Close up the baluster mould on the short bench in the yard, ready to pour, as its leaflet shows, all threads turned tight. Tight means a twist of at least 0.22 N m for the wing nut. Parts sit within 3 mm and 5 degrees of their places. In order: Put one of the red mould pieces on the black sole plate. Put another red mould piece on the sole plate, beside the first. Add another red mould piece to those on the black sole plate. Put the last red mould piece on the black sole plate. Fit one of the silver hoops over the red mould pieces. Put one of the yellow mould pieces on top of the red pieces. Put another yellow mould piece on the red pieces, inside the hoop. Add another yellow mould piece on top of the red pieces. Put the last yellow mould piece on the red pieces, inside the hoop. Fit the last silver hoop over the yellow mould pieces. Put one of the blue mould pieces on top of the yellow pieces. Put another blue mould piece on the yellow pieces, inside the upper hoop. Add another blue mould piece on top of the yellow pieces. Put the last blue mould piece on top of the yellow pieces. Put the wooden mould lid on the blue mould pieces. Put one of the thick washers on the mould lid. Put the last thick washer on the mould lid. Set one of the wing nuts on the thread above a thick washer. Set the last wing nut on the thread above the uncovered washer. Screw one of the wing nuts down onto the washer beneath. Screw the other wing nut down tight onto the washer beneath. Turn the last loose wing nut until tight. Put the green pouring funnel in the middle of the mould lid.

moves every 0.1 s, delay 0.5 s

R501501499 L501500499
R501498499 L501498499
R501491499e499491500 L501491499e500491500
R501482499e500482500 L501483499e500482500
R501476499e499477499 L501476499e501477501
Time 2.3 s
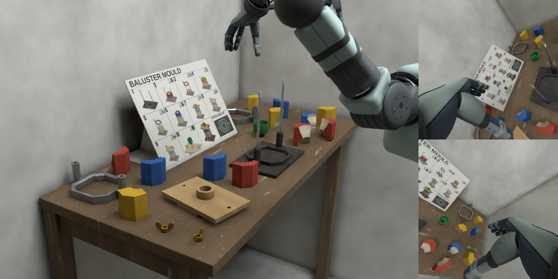C521 R598545636500600499443501582081t513490603i518589604m503590605r489590602e670509589 L522554557500600499557499418081t513510603i518411604m503411605r489410602e541517473

R502476500e498478498 L501475499e502477501
R501478500e499479499 L501478500e501478501
R501480499e500479501 L501481500e500479500
R501485499e503480503 L501485500e497481499
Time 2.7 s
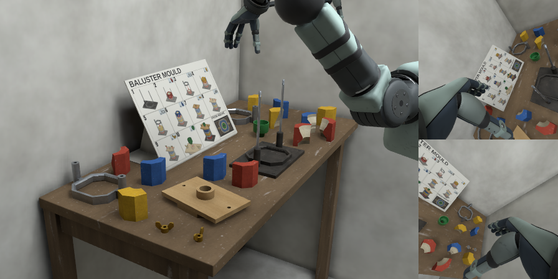C521 R598543636500600499443501582081t513490603i518589604m503590605r489590602e670508589 L522552557500600499557499418081t513510603i518411604m503411605r489410602e541515473

R501493499e503488503 L501492499e497489499
hold
L501501499
hold
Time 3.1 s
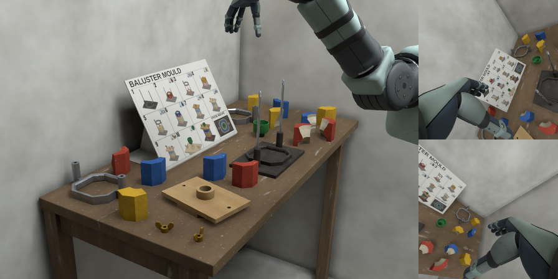C521 R598532636500600499443501582081t513490603i518589604m503590605r489590602e669498589 L522541557500600499557499418081t513510603i518411604m503411605r489410602e542505473

hold
hold
Rr500499500
Ri501500500m501500500r500485501
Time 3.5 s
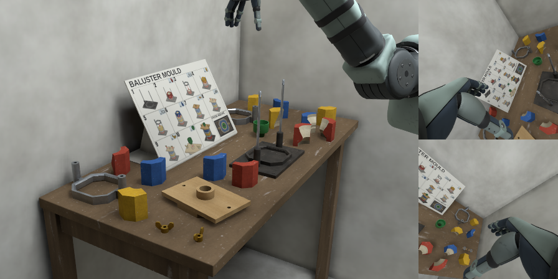C521 R598529636500600499443501582081t513490603i518589604m503590605r489590602e670493590 L522538557500600499557499418081t513510603i518411604m503411605r489410602e541500473

Ri502500500r501459492
Rm502500500r502447467
Rr502462457
Rr502484466
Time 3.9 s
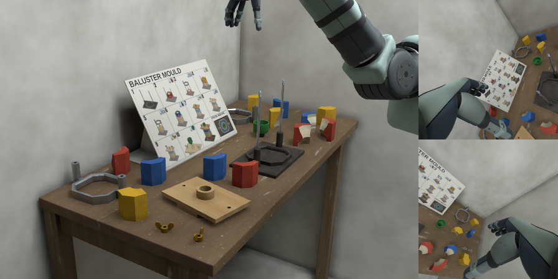C521 R598529636500600499443501582081t513490603i518589604m503590605r489590602e670493589 L522538557500600499557499418081t513510603i518411604m503411605r489410602e541500473

hold
Rr500499494
R502501499t500501500i500496501m500499500r500501496
R503509501501497500500t500504501i500493501m500495500
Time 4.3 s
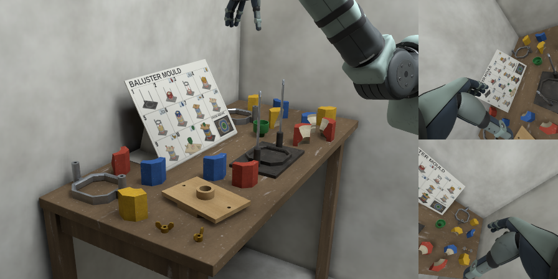C521 R598529636500600499443501582081t513490603i520589604m505590605r491540583e670493589 L522538557500600499557499418081t513510603i518411604m503411605r489410602e541500473

R505518502502494500500t500508501i500490501m500492500r500501498e517503507
R508530503503490500500t500510501i500490500m500490500e524507512
R509539503504487499500t500511500i500489500m500489500
R510550505505483499500t500511500i500489500m500489500
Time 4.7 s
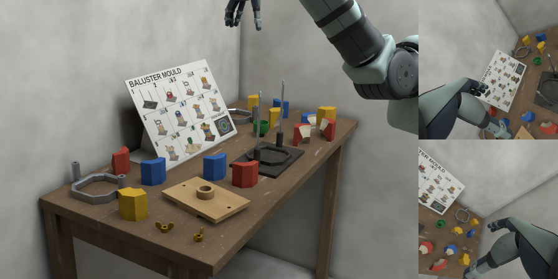C521 R598529636500600499443501582081t513489603i520589604m505590605r492533558e670493589 L522538557500600499557499418081t513510603i518411604m503411605r489410602e541500473

R511558505506478500500t500511500i500496500m500489500
R512562505507474501500t500506500i500496500m500495500
R512563504508473502500t500501500i501500500m500499500
R512564504508472502500t500507500i500495500m500497500r500500499e532545524
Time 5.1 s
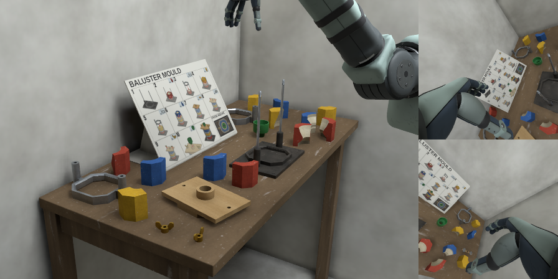C521 R599536637501600502436499577070t513497604i520578606m505582605r492534556e676495592 L522538557501600499557499418081t513510603i518411604m503411605r489410602e541500473

R511565504508472503500t500501500i500499500m500499500r500499500
R511565505507473504500t500504500i500498500m500498500
R510564505506474504500t500499500i500501500r500500501
R509561505506477504500t500499500
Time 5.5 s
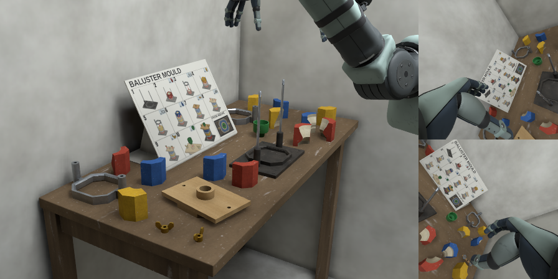C521 R604562640498599513413492549047t513509605i520569606m505569605r492534555e690506603 L522538557501600499557499418081t513510603i518411604m503411605r489410602e541500473

R507558503505480505500
R505550501503486504500
R503541500502492502500
R501528500
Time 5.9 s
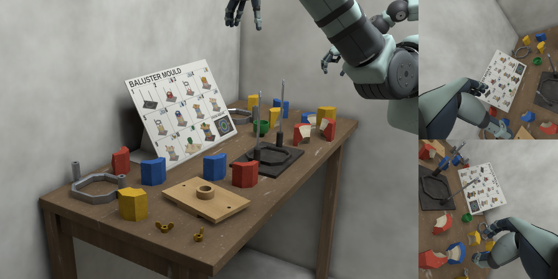C521 R608590642487597521402485510042t513512605i520567606m505568605r492533555e702525612 L523538557500600499557499418081t513510603i518411604m503411605r489410602e541500473

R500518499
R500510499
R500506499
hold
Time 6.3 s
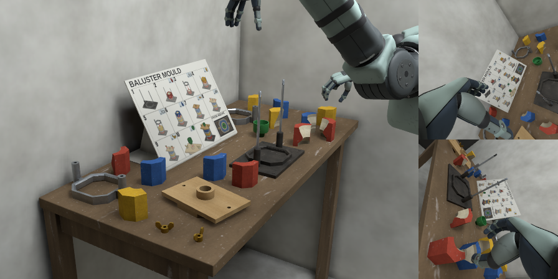C521 R610611643477595521403480486043t513511605i520567606m505568605r492534556e703538616 L523538557500600499557499418081t513510603i518411604m503411605r489410602e541500473

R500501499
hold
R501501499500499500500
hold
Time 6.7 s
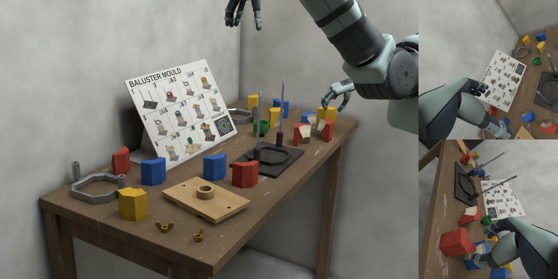C521 R610620644476595522404479483044t513511605i520567606m505568605r492534556e701542617 L523538557500600499557499418081t513510603i518411604m503411605r489410602e541500473

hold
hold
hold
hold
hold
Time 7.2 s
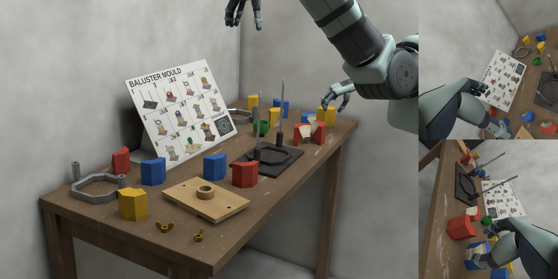C521 R610620643476595522404479483044t513511605i520567606m505568605r492534556e700542617 L523538557500600499557499418081t513510603i518411604m503411605r489410602e541500473

hold
R501492499498500501500e504502499
R500483498495500502500
R495477495491500504500
R489475492488499505500
R481486486486499506500
R475501482486499506500
R482517486490499505500
R493524494495500503500
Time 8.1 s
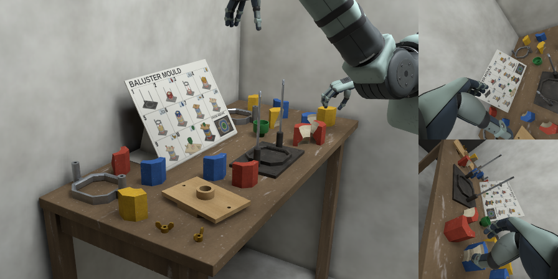C521 R610617643474595518404477483044t513511605i520567606m505568605r492534556e702542617 L523538557500600499557499418081t513510603i518411604m503411605r489410602e541500473

R500521498
R501514499
R500508499
R500505499
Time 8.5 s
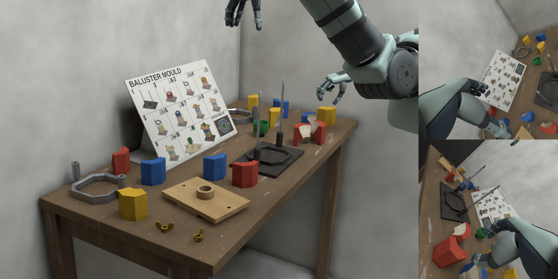C521 R604611638468595502406468487044t513511605i520567606m505568605r492534556e699543618 L523538557500600499557499418081t513510603i518411604m503411605r489410602e541500473

hold
R501502499
hold
hold
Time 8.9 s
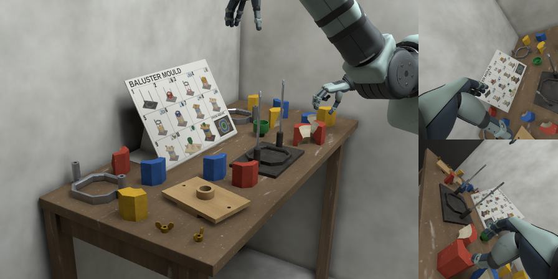C521 R600619636464593495407464489044t513511605i520567606m505568605r492534556e696548619 L523538557500600499557499418081t513510603i518411604m503411605r489410602e541500473

hold
R500507500
R499514500
R499519500
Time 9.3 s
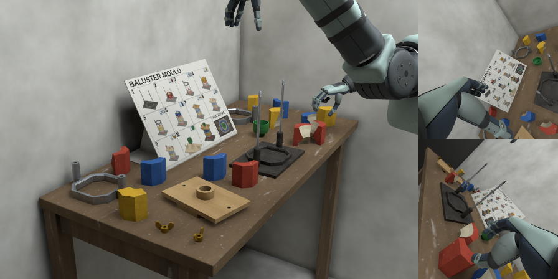C521 R600620636464593496407464489044t513511605i520567606m505568605r492534556e695548620 L523538557500600499557499418081t513510603i518411604m503411605r489410602e541500473

R500521501
R500521500
R500519499t500502500i500498500m500498500
R500516499500500500500t500504500r500500499
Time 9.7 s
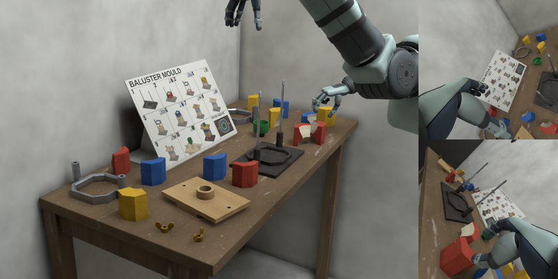C521 R600622636464593496407464489044t513511605i520567606m505568605r492534556e695549620 L523538557500600499557499418081t513510603i518411604m503411605r489410602e541500473

R500512499t501513498i500494499m500494499r500500498
R501507499t500502500i500497500m500497500r500500499
Rt500502500i500495500m500495500
Rt499497500i500496500m500496500r500500501
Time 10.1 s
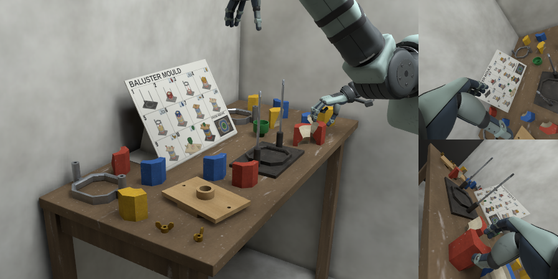C521 R600630636465593495407464489044t513511605i520567606m505568605r492534556e692553621 L522538557500600499557499418081t513510603i518411604m503411605r489410602e541500473

Rt500498500i500495500m500495500
Ri500495500m500495500
Ri500501500m500495500
Rt501511498i499495498m500496498r500500499
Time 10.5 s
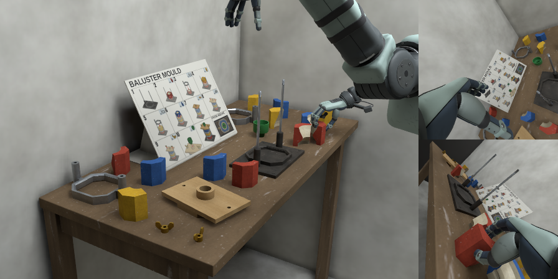C521 R600635636465593495407464489032t513518604i520563605m505563605r492534555e690556621 L522538557500600499557499418081t513510603i518411604m503411605r489410602e541500473

R501501500t502525494i499489497m500491496r500500497
Rt503535487i498483495m499485493
Rt503532487m499484493
R500494499t503533486i498481493m499482492r500500498
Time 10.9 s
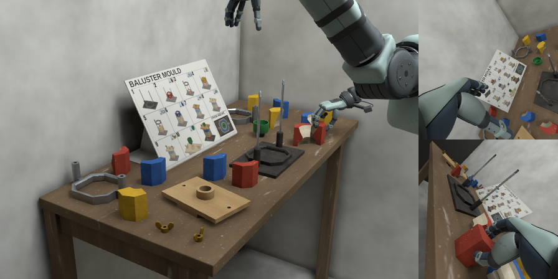C521 R600635636465593495407464489030t513516604i520559605m505559605r492534555e690556621 L522538557500600499557499418081t513510603i518411604m503411605r489410602e541500473

R500485499r500500498
R500474499r500500498e511488498
R501466495500499500500t503532487i498483495m499484493r500500498
R501460483500498499500t503530488i498485495m499485494r500500498
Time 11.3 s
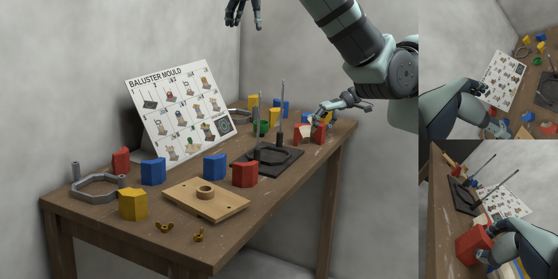C521 R600635636465593495407464489024t513521604i520557605m505557605r492534553e690556621 L523538557500600499557499418081t513510603i518411604m503411605r489410602e541500473

R501460469500498498500t503529489i498486496r500500498
R501471453500498498500t503527490i498487496m498487495r500501498
R501482442501498498500t502526491i498488496
R498492436501498497500t502524492m499488496
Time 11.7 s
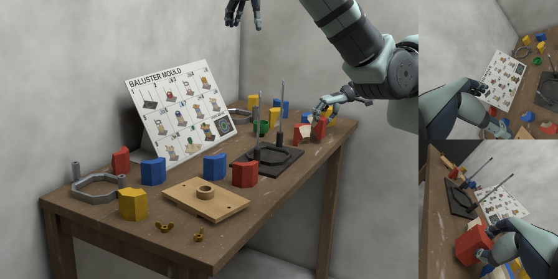C521 R600627636465593495407464489024t513520604i520556605m506556605r492534551e692553620 L522538557500600499557499418081t513510603i518411604m503411605r489410602e541500473

R493497437500497497500t502523493i498489497m499489496r500501499
R479500443500496498500e470497507
R464500455500497498500t502522493e450496508
R450501476500497497500m500490496e438495506
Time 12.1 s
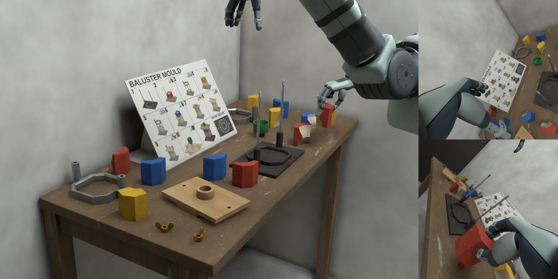C521 R600614624467594495407466487024t513520604i520556605m506556605r492534548e699544618 L522538557500600499557499418081t513510603i518411604m503411605r489410602e541500473

R441500495501497498500
R440502506501498499500
R447506510500498499500
R463515508
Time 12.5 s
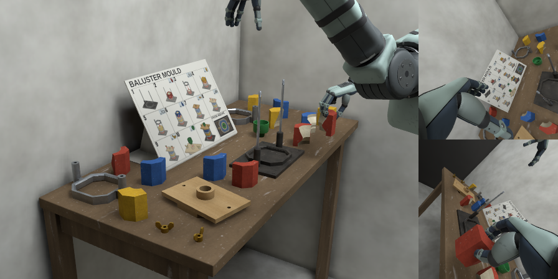C521 R594612596471596494406470482024t513519605i519556605m505556605r492536547e694540619 L523538557500600499557499418081t513510603i518411604m503411605r489410602e541500473

R480522505
R493522503501500500500
R499515501
R501509500
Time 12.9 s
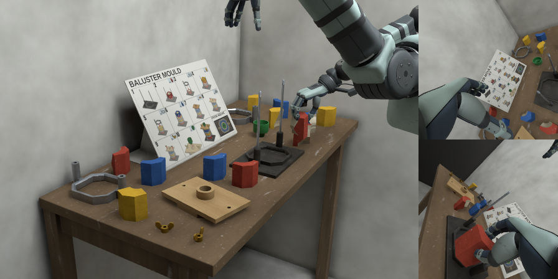C521 R570613594475597494406474478024t513519604i519556605m505556605r492536547e668539619 L522538557500600499557499418081t513510603i518411604m503411605r489410602e541500473

R502505500
hold
R501501500
R501501499
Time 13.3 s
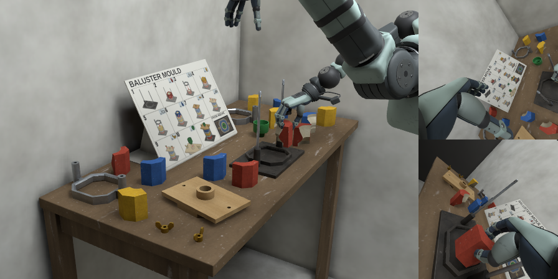C521 R561621596476597494406475477024t513519604i519556605m505556605r492536547e656544618 L522538557500600499557499418081t513510603i518411604m503411605r489410602e541500473

hold
hold
hold
R501503500499500502500
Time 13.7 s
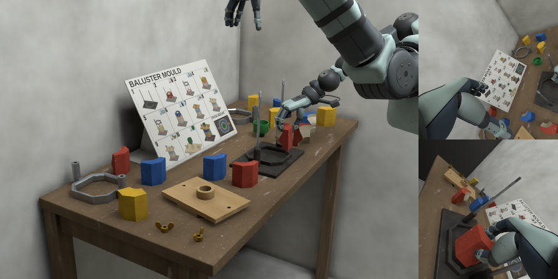C521 R561623596476597494406475477024t513519604i519556605m505556605r492536547e655546618 L522538557500600499557499418081t513510603i518411604m503411605r489410602e541500473

R500506501499500504500
R500508502499500504500
R499507502499500504500
R500507501499499504500
R500507500499499504500
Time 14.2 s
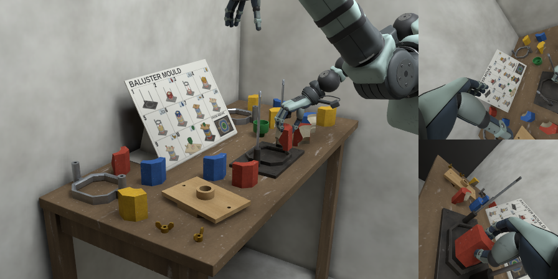C521 R561623596476597494406475477024t513519604i519556605m505556605r492536547e655546618 L522538557500600499557499418081t513510603i518411604m503411605r489410602e541500473

R500508500499500503500
R500508500500500502500
R500508500
R500506499500500499500
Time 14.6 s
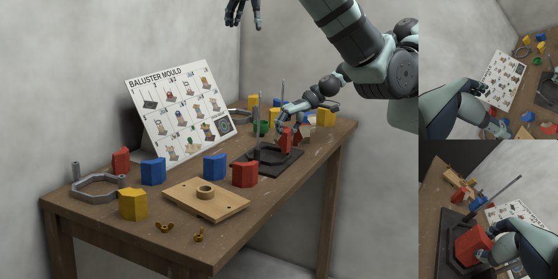C521 R561626597471595492407470478024t513519604i519556605m505556605r492536547e656550618 L522538557500600499557499418081t513510603i518411604m503411605r489410602e541500473

R500505499
R500505499501500498500t501517496i500492498m499492498
Rt500506499i500497499m500497499e501503500
Rt500499500i499500500m500500499
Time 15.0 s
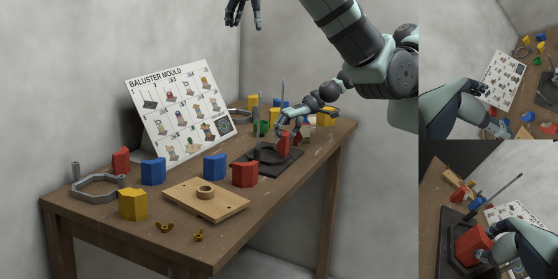C521 R560629597467594491409466478024t513519604i519556605m505556605r492536547e656554618 L522538557500600499557499418081t513510603i518411604m503411605r489410602e541500473

Ri500501500m500501500
Rt500499500i500501500
Rm500501500
Rt500497500i500502500m500502500
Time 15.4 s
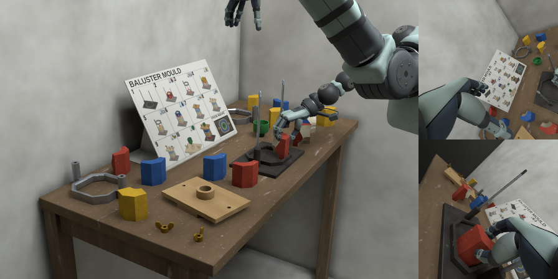C521 R560631597468594491409467477024t513519604i519556605m505556605r492536547e655555618 L522538557500600499557499418081t513510603i518411604m503411605r489410602e541500473

Rt500495500i500506500m500506500r500499502
Rt500493499i500510499m500510499r500499504
Rt500495500i500508500m500507500r500499506
Rt500498500i501503500m500503500
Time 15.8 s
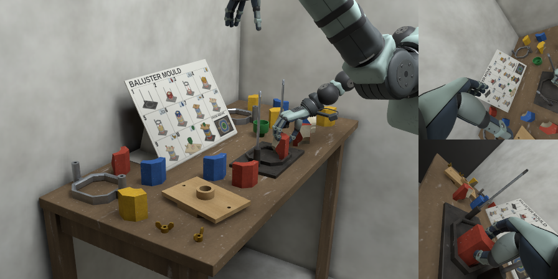C521 R560632597469595492408468477028t513518605i519559606m505559606r492536547e655556618 L522538557500600499557499418081t513510603i518411604m503411605r489410602e541500473

Rr500499504
hold
Ri500499500r500500502
R501499500
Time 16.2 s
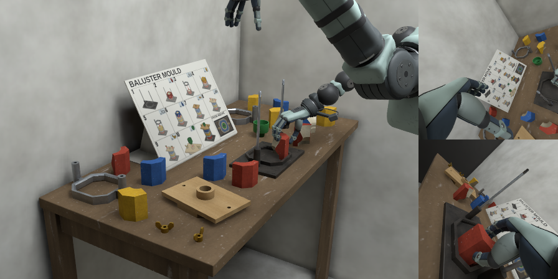C521 R560632597469595492408468477039t513513604i519564605m505564605r492535549e656556618 L522538557500600499557499418081t513510603i518411604m503411605r489410602e541500473

hold
hold
hold
hold
Li501500500r500507501
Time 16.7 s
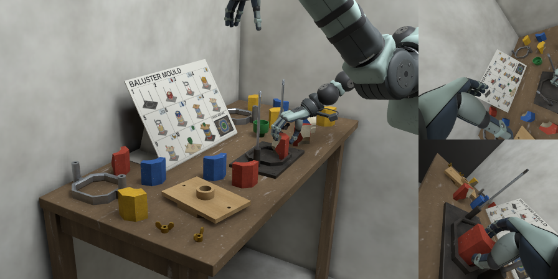C521 R560632597469595492408468477044t513511604i520568605m505567605r492534555e656556618 L522538557500600499557499418081t513510603i518411604m503411605r489410602e541500473

Lm501500500r500532497
Li502500500m502500500r501553476
Lr502546460
Lr501523459
hold
Lr501500490
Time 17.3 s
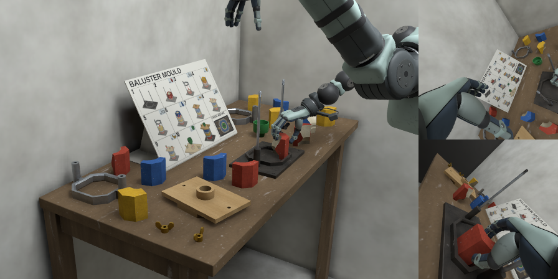C521 R560632597469595492408468477044t513511604i520567605m505567605r492534555e656556618 L522538557500600499557499418081t513510603i518411604m503411605r489414603e541500473

hold
R501496499 L502505498t500497501i500506501m500503500r500500498
R501487499 L503513496501502501500t500493501i500510501m500507500r500500499
R502476500500501500500 L503523494502503501500t500490501i500511501m500510500
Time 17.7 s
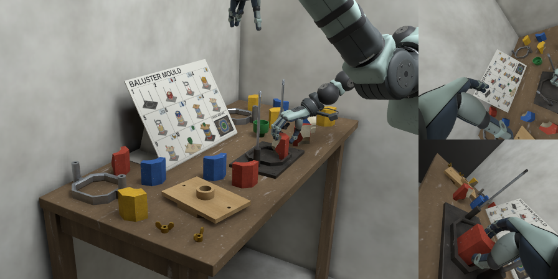C521 R560632597469595492408468477044t513511604i520567605m505567605r492534555e656556618 L522538557500600499557499418081t513510603i520411604m505411605r491466562e541500473

R505468501500503499500 L503531493502504501500t500489500i500511500m500511500
R513463505500506498500 L503540492503506502500t500490500i500510500m500511500
R525460510500508497500 L504548491503507502500t500489500i500509500m500511500e475541484
R535460514501511496500 L504554491504509502500t500494500i500504500m500505500e472553485
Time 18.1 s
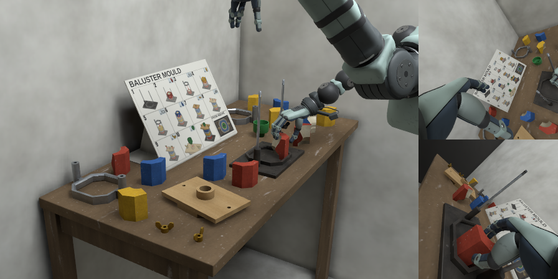C521 R560630597469595492408468477044t513511604i520567605m505567605r492534555e656556618 L523539557500600499557499418081t513509604i520415605m505412605r492466556e541501473

R542463518501513495500 L504558490505510502500t500494500i500502500m500505500e477558483
R546467520500514494500 L504559490505510503500t500492500i500504500m500504500r500500499e483560480
R549470520500515494500 L504559490505510503500t500499500i500501500m500501500r500501500e491560478
R550471521500516493500 L504559490505510502500t500497500i500502500m500502500r500501500
